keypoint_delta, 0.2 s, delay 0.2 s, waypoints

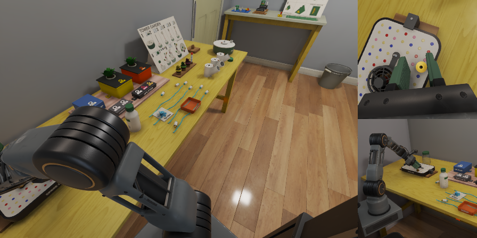R -422 506 314, 0 72 69, 100 0 1, 32. Base. Camera 588, 0 69 72, 100 0 0

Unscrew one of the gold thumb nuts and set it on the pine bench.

R503514486499476522499476522 B500500500
